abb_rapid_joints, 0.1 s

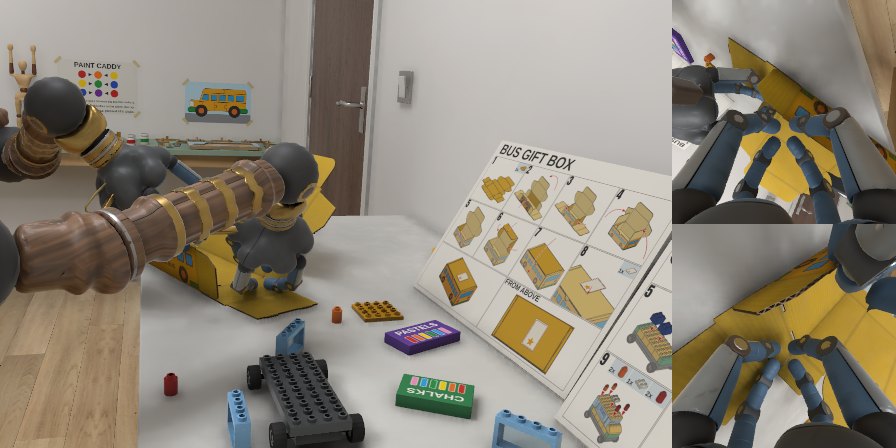R joints 72 37 -84 100 73 -75 -11, 656 -187 29, 20 66 -72, 81 30 50, 23, tips 0 -20 178, 22 0 179, 1 22 179, -21 -1 179. L joints 17 35 -91 118 -7 -102 71, 555 -141 97, 70 -7 -71, -71 7 -70, 25, tips 0 24 175, 20 0 174, 0 -20 173, -19 0 173. Torso joints 322. Base. Camera 191 -1131 371, 53 82 -23, 84 -53 6
T_ROB_R: MoveAbsJ [71.7,37.1,-84.3,99.8,73.1,-74.9,-11.5], vmax, fine, tool0;
T_ROB_R: g_MoveTo 22.5;
T_ROB_R: Set_thumb [0.0,-20.5,178.0];
T_ROB_R: Set_index [21.8,-0.3,178.8];
T_ROB_R: Set_middle [0.5,21.7,178.8];
T_ROB_R: Set_ring [-21.2,-0.6,178.7];
T_ROB_L: MoveAbsJ [16.8,35.2,-91.0,118.0,-7.5,-102.1,70.9], vmax, fine, tool0;
T_ROB_L: g_MoveTo 24.5;
T_ROB_L: Set_thumb [0.0,23.6,175.3];
T_ROB_L: Set_index [20.2,0.1,173.6];
T_ROB_L: Set_middle [0.1,-20.5,173.4];
T_ROB_L: Set_ring [-19.3,0.0,173.5];
Set_torso [321.9];
Set_base [0.0,0.0,0.0];

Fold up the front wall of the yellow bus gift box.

T_ROB_R: MoveAbsJ [71.0,36.8,-84.4,98.0,73.6,-74.7,-12.5], vmax, fine, tool0;
T_ROB_R: g_MoveTo 34.3;
T_ROB_R: Set_thumb [0.0,-32.5,182.6];
T_ROB_R: Set_index [22.1,-0.1,178.9];
T_ROB_R: Set_middle [0.4,21.6,179.2];
T_ROB_R: Set_ring [-55.2,-9.6,187.7];
T_ROB_L: MoveAbsJ [17.9,36.0,-90.3,116.1,-6.4,-99.4,70.1], vmax, fine, tool0;
T_ROB_L: g_MoveTo 15.3;
T_ROB_L: Set_thumb [0.0,20.6,174.3];
T_ROB_L: Set_index [17.2,0.1,172.6];
T_ROB_L: Set_middle [0.1,-17.5,172.4];
T_ROB_L: Set_ring [-16.2,0.0,172.5];
Set_torso [320.8];
Set_base [0.3,-0.1,0.0];
